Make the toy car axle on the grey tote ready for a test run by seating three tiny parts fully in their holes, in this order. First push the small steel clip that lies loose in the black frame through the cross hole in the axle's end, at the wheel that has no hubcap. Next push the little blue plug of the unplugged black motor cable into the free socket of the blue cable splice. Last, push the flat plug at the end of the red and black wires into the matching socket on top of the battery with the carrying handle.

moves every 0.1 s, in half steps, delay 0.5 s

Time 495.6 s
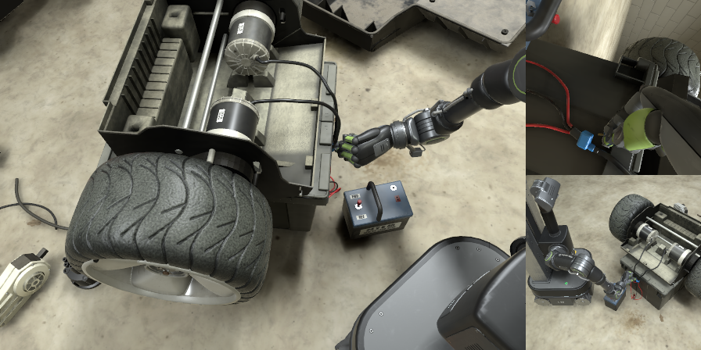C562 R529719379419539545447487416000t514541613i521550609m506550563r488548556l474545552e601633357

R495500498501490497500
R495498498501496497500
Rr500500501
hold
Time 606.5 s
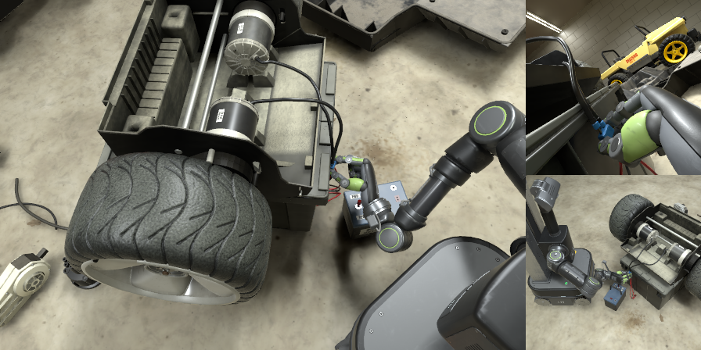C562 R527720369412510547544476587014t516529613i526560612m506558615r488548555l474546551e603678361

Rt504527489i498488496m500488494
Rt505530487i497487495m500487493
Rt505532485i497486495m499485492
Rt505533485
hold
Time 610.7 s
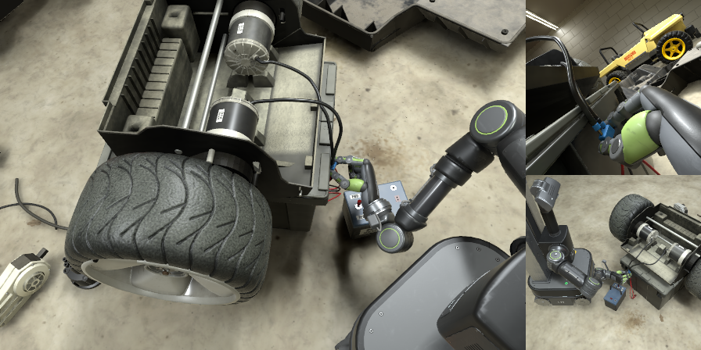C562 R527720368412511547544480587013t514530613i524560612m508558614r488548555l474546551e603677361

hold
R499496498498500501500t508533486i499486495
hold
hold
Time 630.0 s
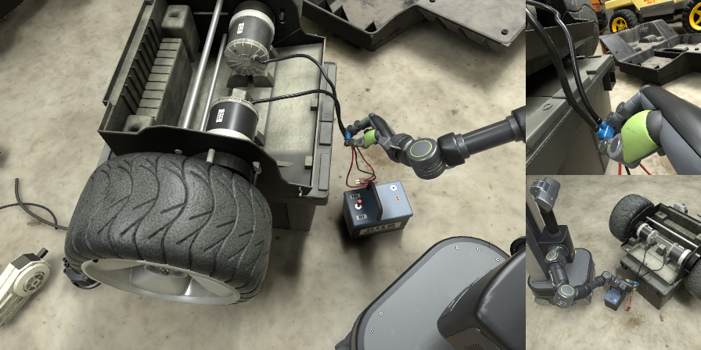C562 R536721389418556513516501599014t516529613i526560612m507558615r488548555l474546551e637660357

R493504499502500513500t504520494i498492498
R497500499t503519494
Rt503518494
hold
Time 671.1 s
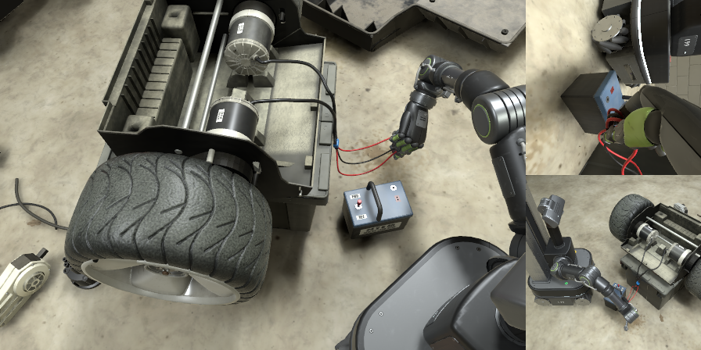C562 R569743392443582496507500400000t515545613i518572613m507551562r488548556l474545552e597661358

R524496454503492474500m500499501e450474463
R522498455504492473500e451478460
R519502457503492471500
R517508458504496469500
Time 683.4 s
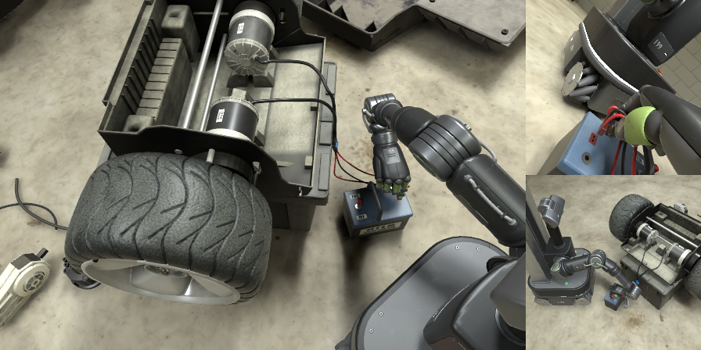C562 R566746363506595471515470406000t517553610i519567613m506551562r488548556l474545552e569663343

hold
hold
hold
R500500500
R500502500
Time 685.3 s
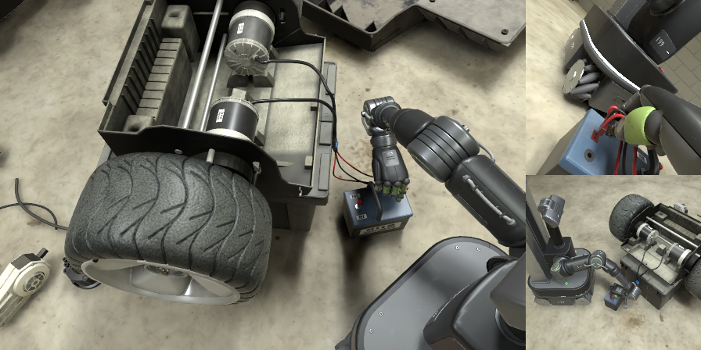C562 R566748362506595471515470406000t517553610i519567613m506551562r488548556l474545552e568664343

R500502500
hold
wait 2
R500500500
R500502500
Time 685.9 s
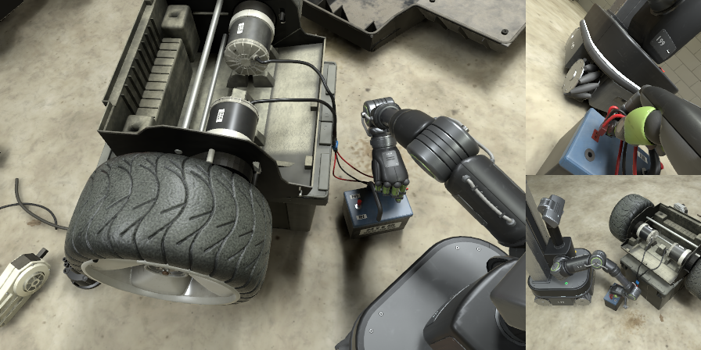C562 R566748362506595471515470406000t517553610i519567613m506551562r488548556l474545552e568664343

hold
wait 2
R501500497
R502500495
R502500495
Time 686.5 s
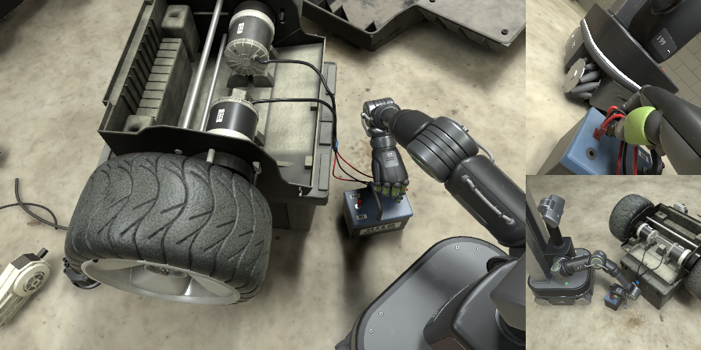C562 R566749362506595471515470406000t517553610i519567613m506551562r488548556l474545552e568665343

hold
hold
hold
R498496501
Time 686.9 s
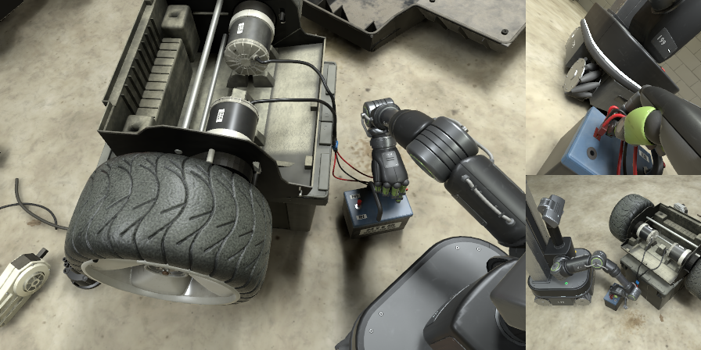C562 R566749362506595471515470406000t517553610i519567613m506551562r488548556l474545552e568665343

R499494503
R499494503
hold
hold
hold
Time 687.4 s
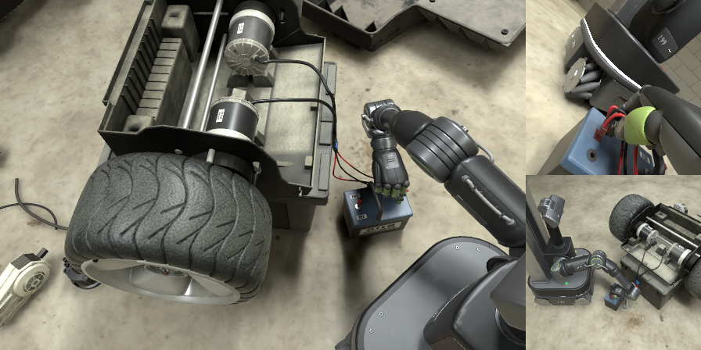C562 R566749361506595471515470406000t517553610i519567613m506551562r488548556l474545552e568665343

R499498494
R500498491
hold
hold
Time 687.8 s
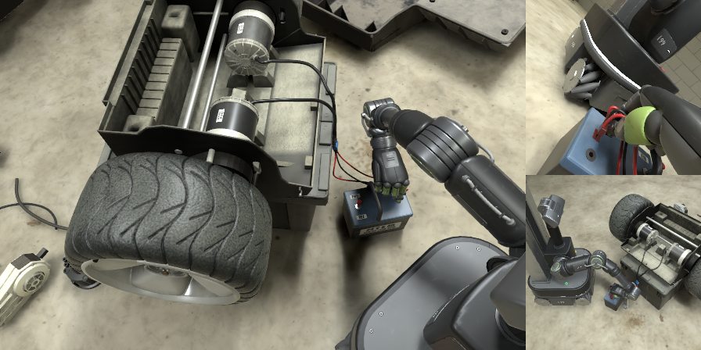C562 R566749362506595471515470406000t517553610i519567613m506551562r488548556l474545552e568664343

R499498498
hold
hold
hold
R499500498
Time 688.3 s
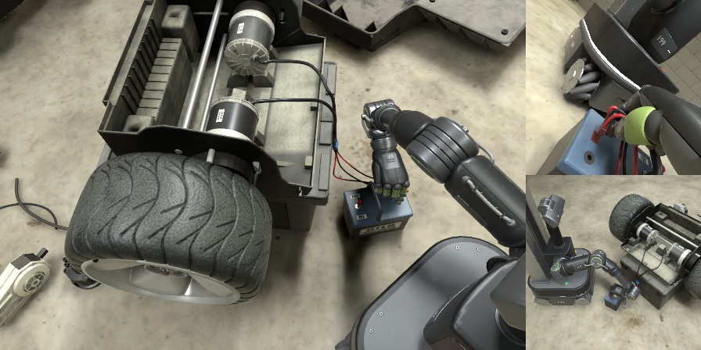C562 R566749361506595471515470406000t517553610i519567613m506551562r488548556l474545552e568664342

hold
R500500496
R501500497
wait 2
R500500500
hold
R499500498
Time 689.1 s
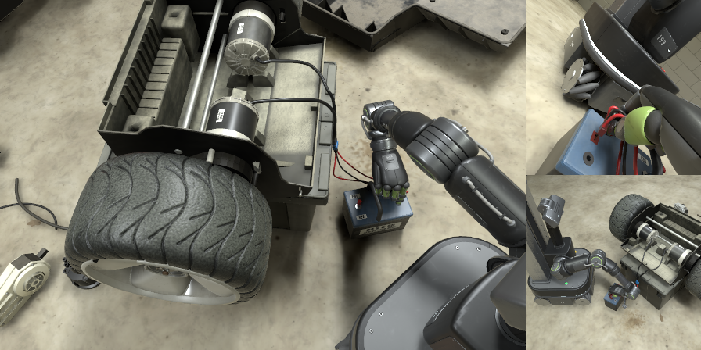C562 R566749360506595471515470406000t517553610i519567613m506551562r488548556l474545552e567664342

hold
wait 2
R500500500
R500502500
hold
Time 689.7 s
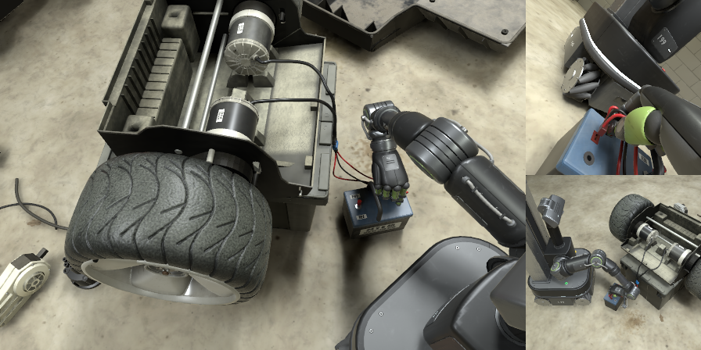C562 R566749360506595471515470406000t517553610i519567613m506551562r488548556l474545552e567664342

Rt500504499i500498500
Rt501505498i501496499m500499500
Rt501507497i501495499m500500499r500500499l500500499
Rt501508497i501494499
Rt501509496i500493499
Rt502510495i501492498
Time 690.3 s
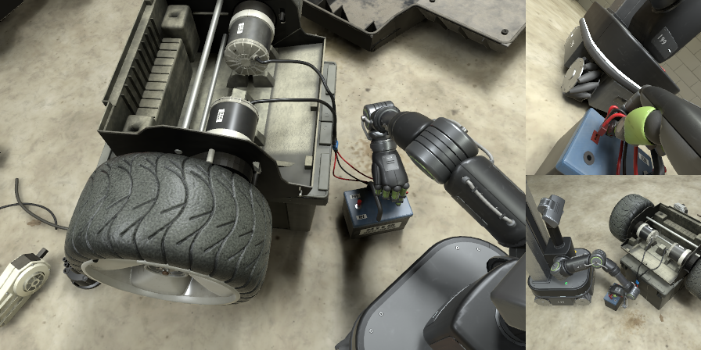C562 R566749360506595471515470406000t517553610i519567613m506551562r488548556l474545552e567664342

hold
Ri501492498m500499499
hold
hold
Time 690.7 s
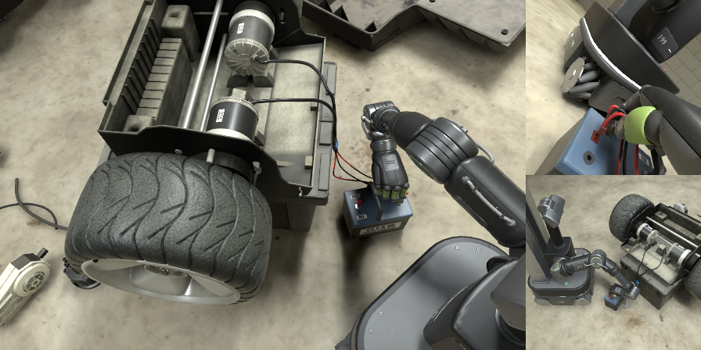C562 R566749360506595471515470406000t517553610i519566613m506551562r488548556l474545551e567664342

R500498500
R500494500
R503490501
R509488500t501505498i501496500
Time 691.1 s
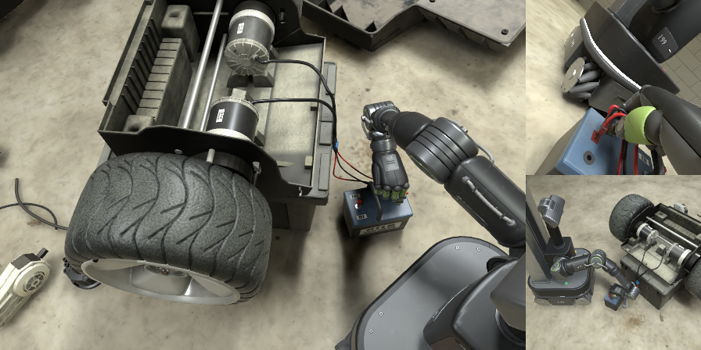C562 R566749360506595471515470406000t517554610i519565612m506551562r488548556l474545551e567664342

R516490501t500502499i500499500
R520492503m500499501
R515494504t500502499r500500501l500500501
hold
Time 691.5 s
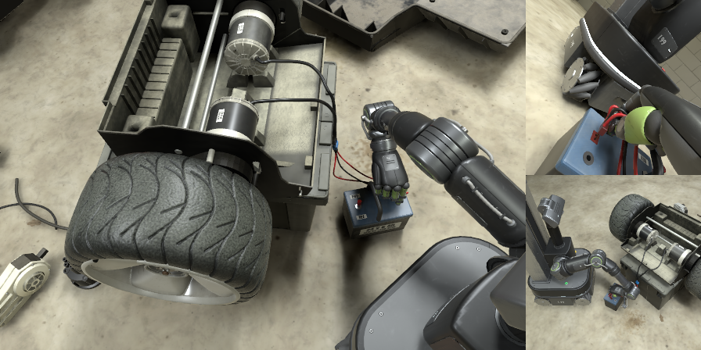C562 R566749360506595471515470406000t517554610i519566612m506551562r488548556l474545551e567663342

hold
Rm500500501
hold
Rl500499502
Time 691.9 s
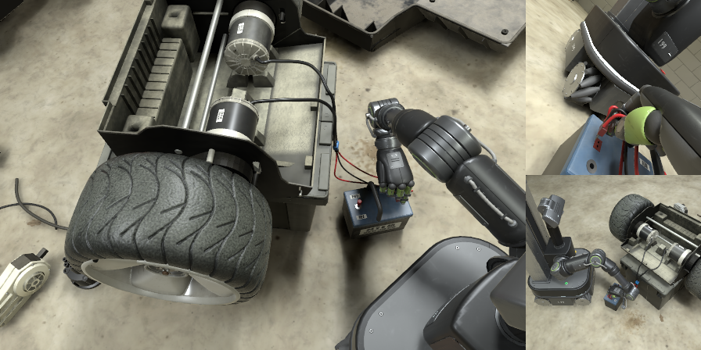C562 R569747361506595471515470406000t517554610i519567613m506550562r488548556l474545551e568662342

Rl500500502
Rl500500502
Rl500500502
Rl500500502
Rl500500502
Rl500500502
Rl500500502
Rl500500502
Rl500500502
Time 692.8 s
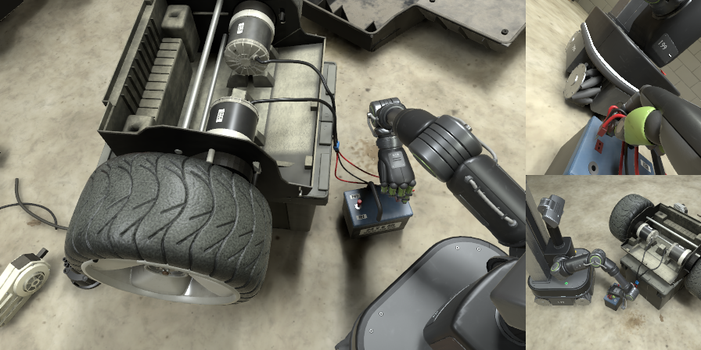C562 R569747361506595471515470406000t517554610i519567613m506550562r488548556l474545556e568662342

Rl500500503
hold
Rl500501503
Rl501498500
hold
Rl501499501
Rl500501503
Rl500501503
Rl500501503
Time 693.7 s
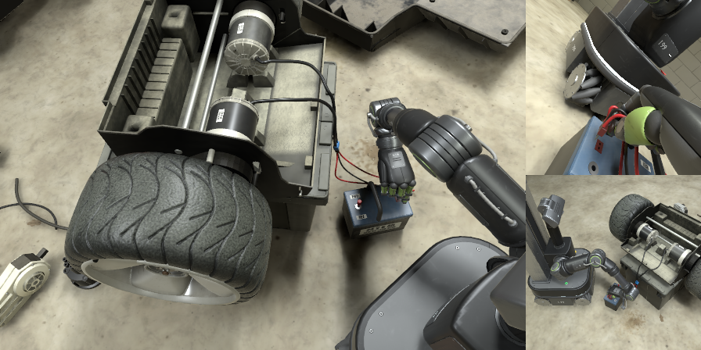C562 R569747361506595471515470406000t517554610i519567613m506550562r488548556l474545561e568662342

Rl500501503
hold
Rl500501503
hold
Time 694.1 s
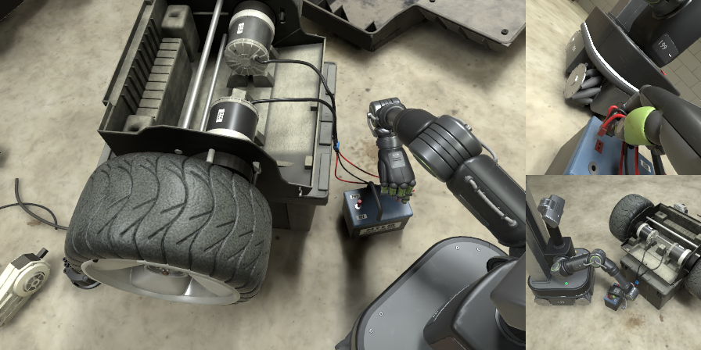C562 R569747361506595471515470406000t517554610i519567613m506550562r488548556l474544563e568662342

Rl500501503
Rl500501503
Rl500502503
Rl500502503
Rl499506508
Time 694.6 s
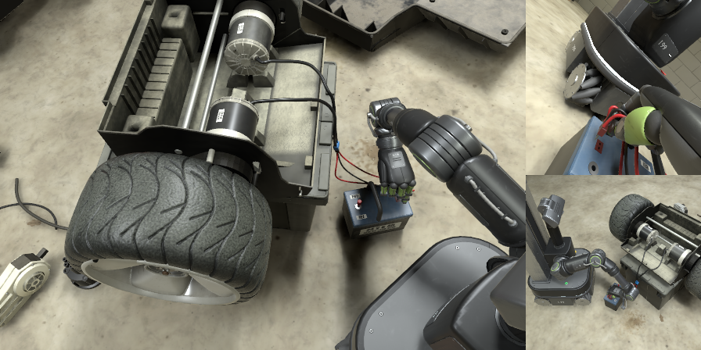C562 R569747361506595471515470406000t517554610i519567613m506550562r488548556l474545568e568662342

Rl498506508
Rl500507507
Rl501509506
Rl501510506
Rl500511505
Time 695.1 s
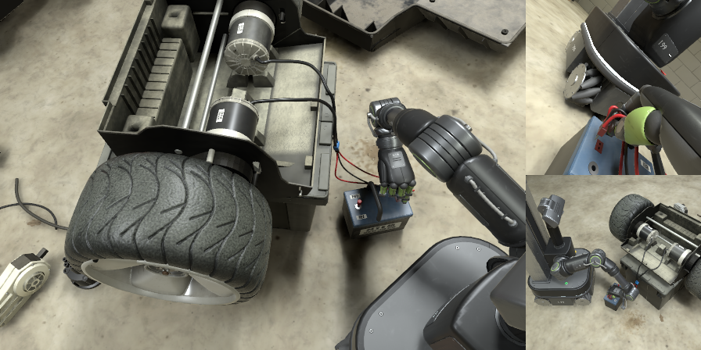C562 R569747361506595471515470406000t517554610i519567613m506550562r488548557l474547571e568662342

Rl500511504
Rl501500503
Rl503494502
Rl503494502
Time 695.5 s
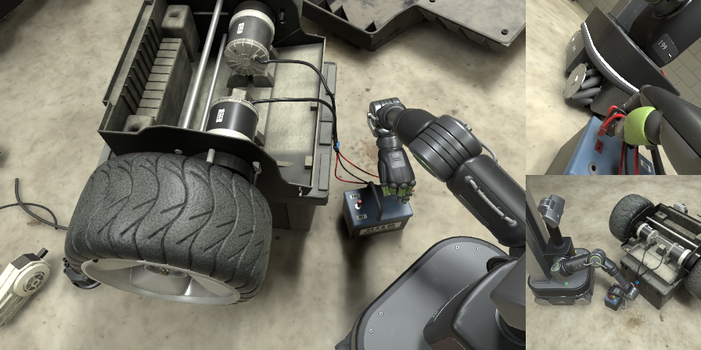C562 R569747361506595471515470406000t517554610i519567613m506550562r488548557l472558582e568662342

Rl502504503
Rl500513503
Rl499514502
Rl498514501
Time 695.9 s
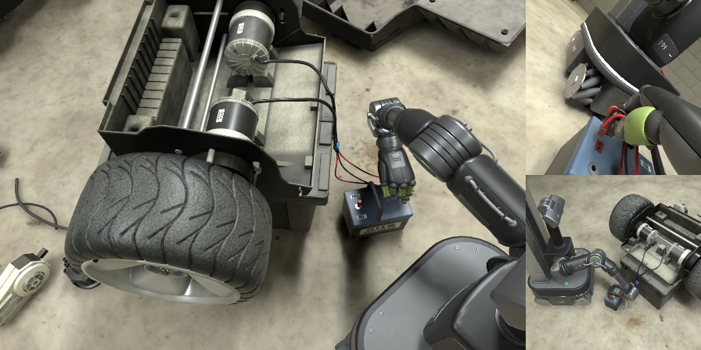C562 R569747361506595471515470406000t517554610i519567613m506550562r488548556l473563587e568662342

Rl497514500
Rl496514498
Rl496514497
Rl496514496
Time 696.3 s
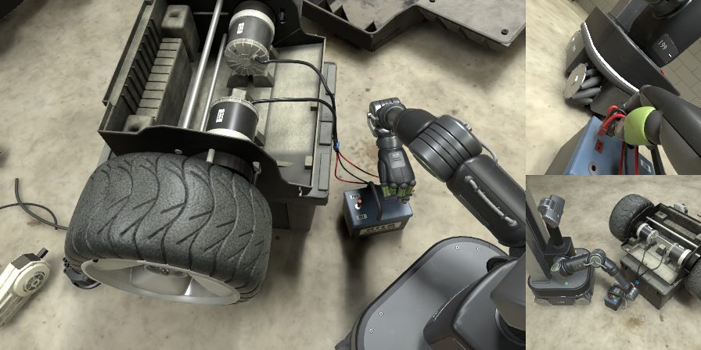C562 R569747361506595471515470406000t517554610i519567613m506550562r488548556l473572591e568662342

Rl497510496
Rl498508497
Rl498506497
Rl499505498
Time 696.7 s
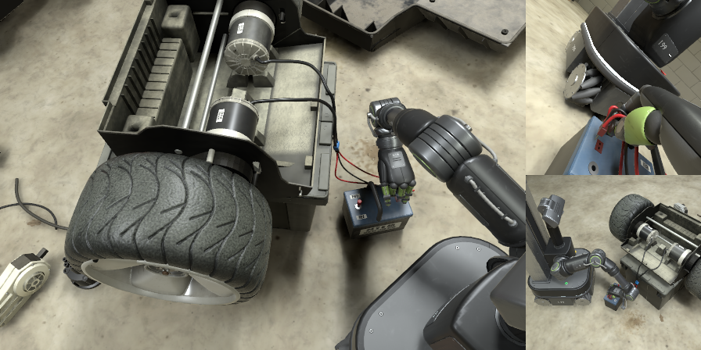C562 R569747361506595471515470406000t517554610i519567613m506550562r488548556l469589590e568662342

Rl499504498
Rl499504498
Rl499504498
hold
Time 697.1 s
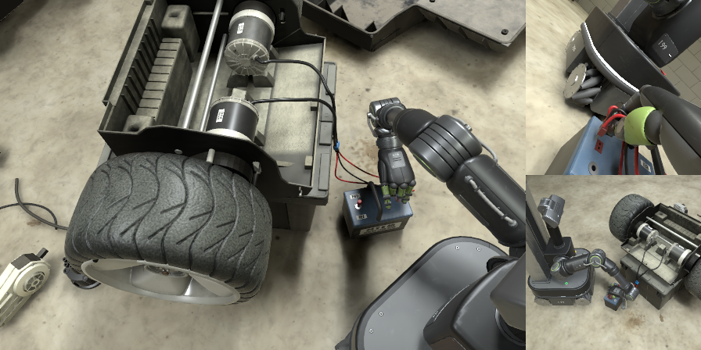C562 R569747361506595471515470406000t517554610i519567613m506550562r488548556l466600586e568662342

Rl499503498
Rl499504497
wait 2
R497498499499500498500
R493500499497498495500
R488502499496498493500
R487504497495498491500
R487504497495498491500
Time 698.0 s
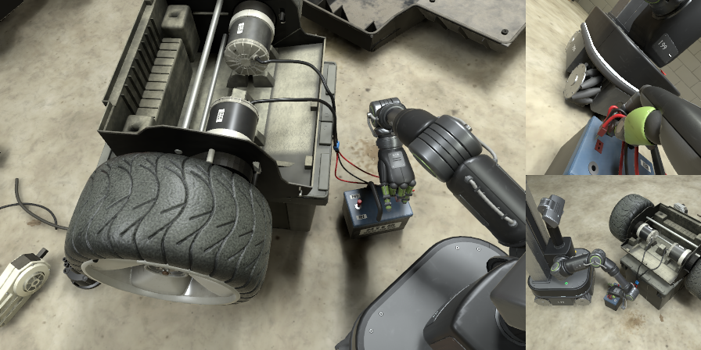C562 R569747361506595471515470406000t517554610i519567613m506550562r488548556l463612579e568662342

R487504497495498491500
R488502499496498493500
R491502500497498495500
R496500500498498496500
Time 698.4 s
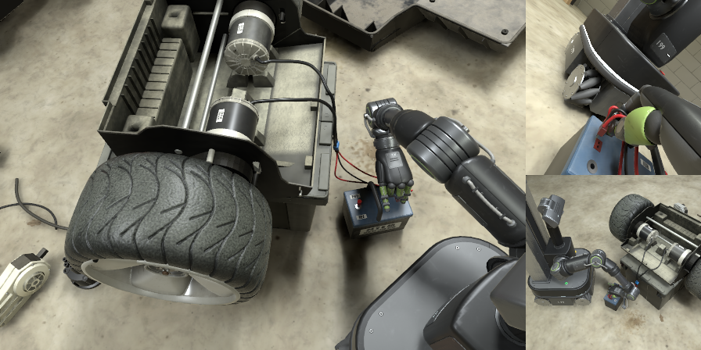C562 R568747361509595469515468406000t517554610i519567613m506550562r488548556l463612579e568664342

hold
hold
hold
hold
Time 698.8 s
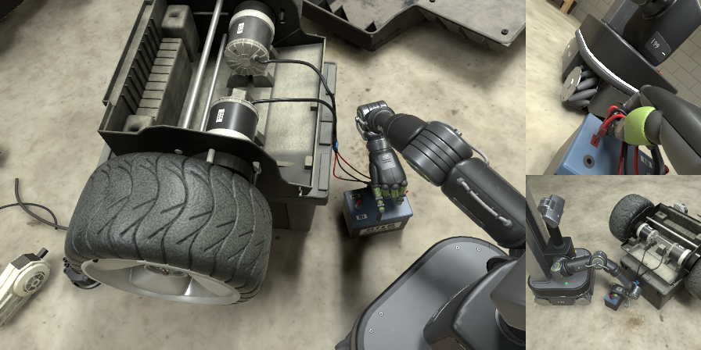C562 R565748360516593466514464408000t517554610i519567613m506550562r488548556l463612579e566668343

R499500498
hold
R502502499
R502500499
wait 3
R500500500
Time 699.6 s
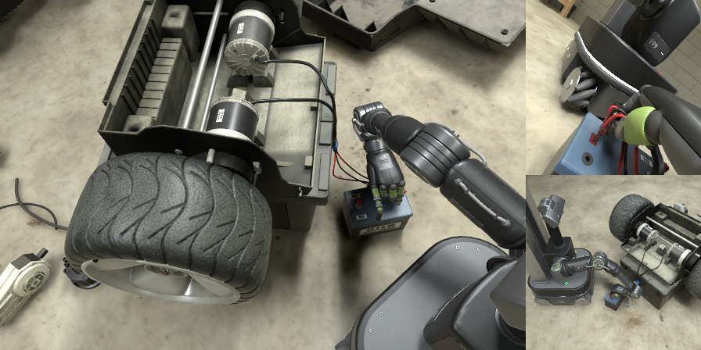C562 R565749360517592466514463408000t517554610i519567613m506550562r488548556l463612579e566669343

hold
hold
R500500500
hold
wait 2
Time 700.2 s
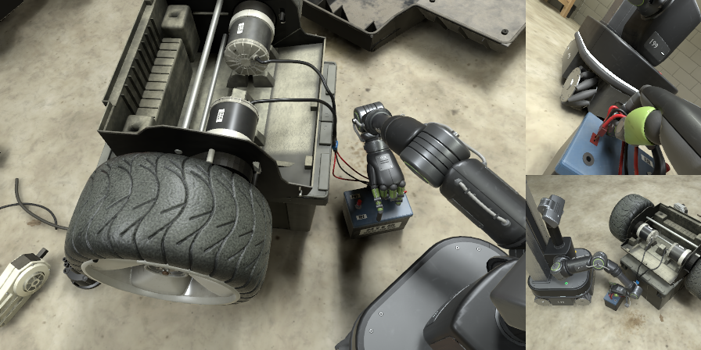C562 R565749360517592466514463408000t517554610i519567613m506550562r488548556l463612579e566669343

hold
R498500501
hold
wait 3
R502500499
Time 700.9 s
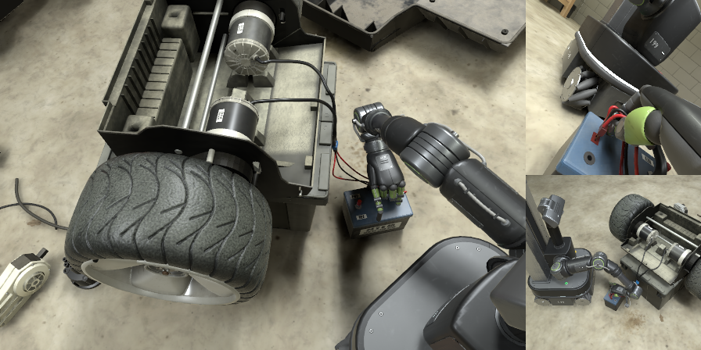C562 R565749360517592466514463408000t517554610i519567613m506550562r488548556l463612579e566669343

hold
hold
hold
hold
R499500498
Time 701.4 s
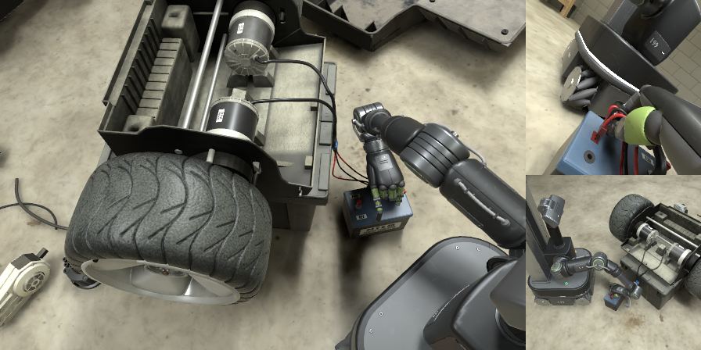C562 R565750360517592466514463408000t517554610i519567613m506550562r488548556l463612579e566670343

hold
hold
hold
R500496500
R501494502
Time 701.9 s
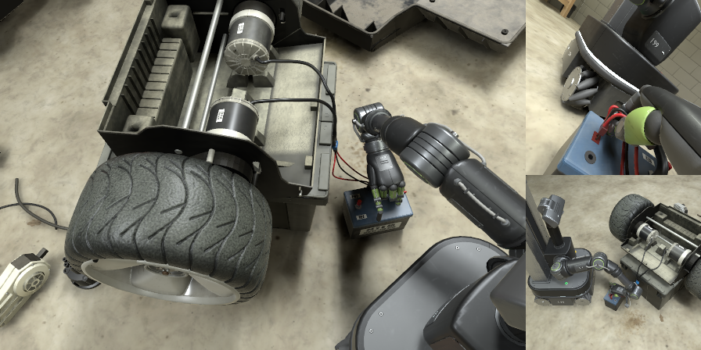C562 R565750360517592466514463408000t517554610i519567613m506550562r488548556l463612579e566670343

hold
hold
hold
R501498497
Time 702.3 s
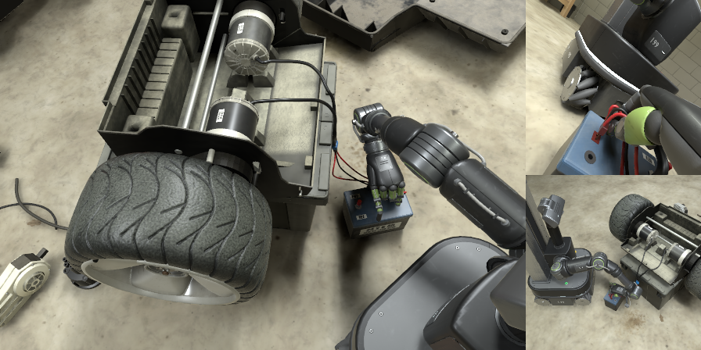C562 R565750360517592466514463408000t517554610i519567613m506550562r488548556l463612579e566670343

R501496497
hold
hold
hold
R500500500
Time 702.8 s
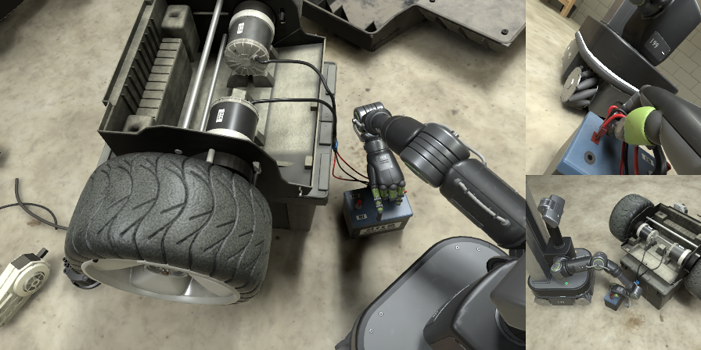C562 R565749360517592466514463408000t517554610i519567613m506550562r488548556l463612579e566669343

R500502500
hold
hold
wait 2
R500500500
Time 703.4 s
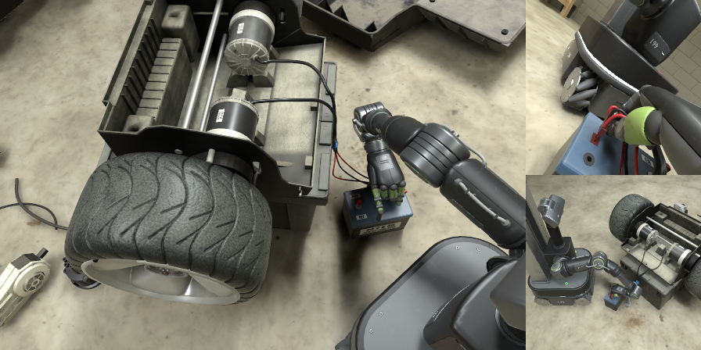C562 R565749360517592466514463408000t517554610i519567613m506550562r488548556l463612579e566669343

hold
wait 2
R501500497
hold
R500500500
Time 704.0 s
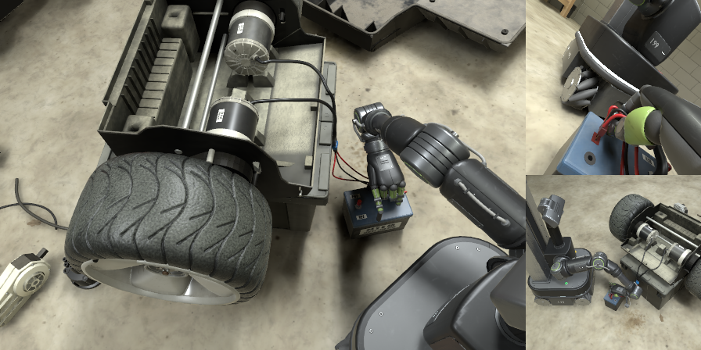C562 R565750360517592466514463408000t517554610i519567613m506550562r488548556l463612579e566669343

hold
hold
hold
hold
hold
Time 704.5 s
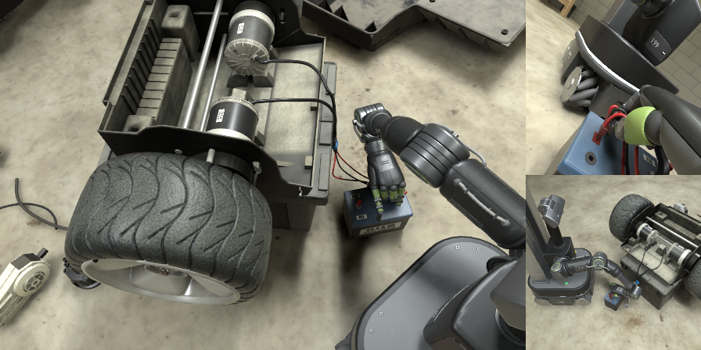C562 R566750360517592466514463408000t517554610i519567613m506550562r488548556l463612579e566669343

hold
hold
hold
R498498501
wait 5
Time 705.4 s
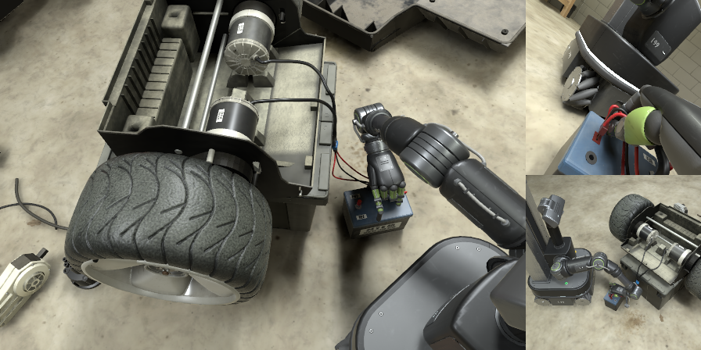C562 R565750360517592466514463408000t517554610i519567613m506550562r488548556l463612579e566670343

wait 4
R498496501
R497492499
hold
hold
hold
R502502499
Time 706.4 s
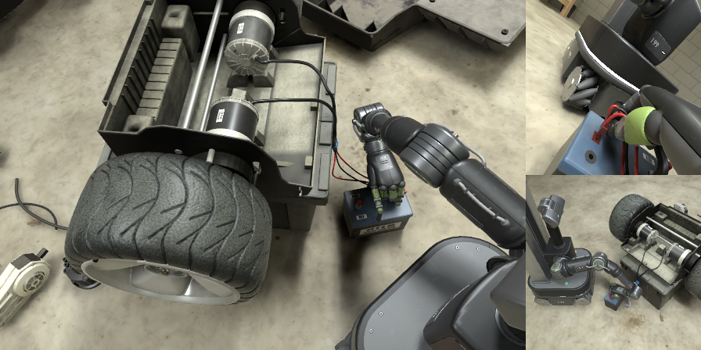C562 R565750360517592466514463408000t517554610i519567613m506550562r488548556l463612579e566670343

R504504498
hold
hold
R499498498
hold
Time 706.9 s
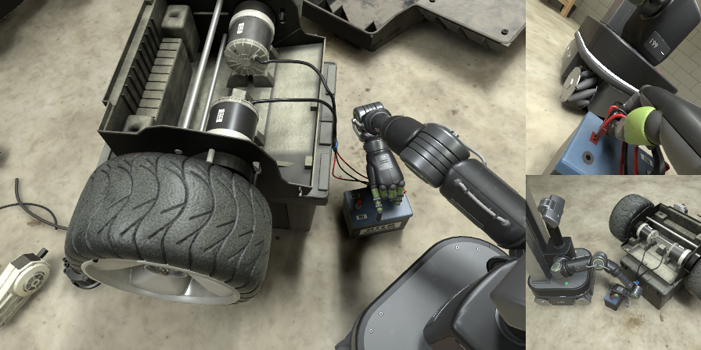C562 R565749360517592466514463408000t517554610i519567613m506550562r488548556l463612579e566669343

hold
hold
R500500500
R500502500
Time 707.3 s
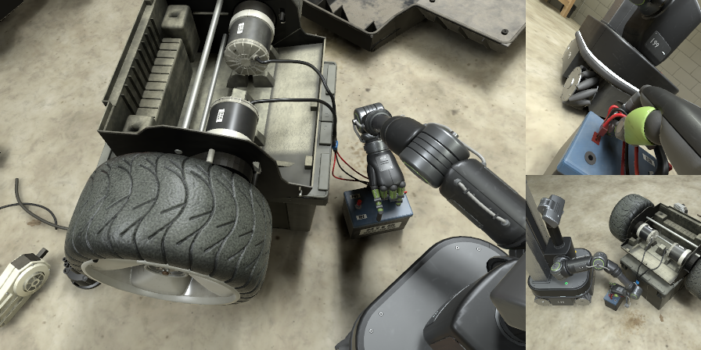C562 R565750360517592466514463408000t517554610i519567613m506550562r488548556l463612579e566669343

hold
hold
hold
R501500502
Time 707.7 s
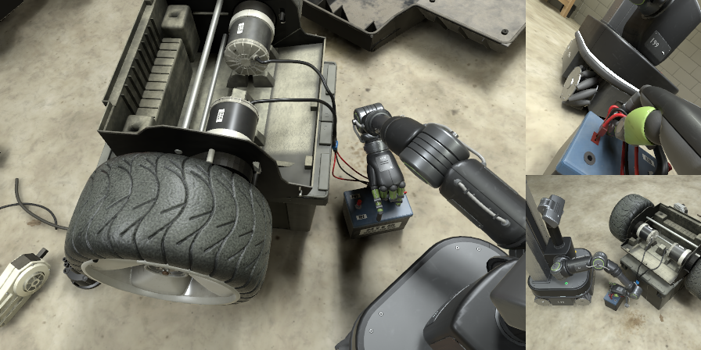C562 R565750360517592466514463408000t517554610i519567613m506550562r488548556l463612579e566669343

hold
R503500501
hold
hold
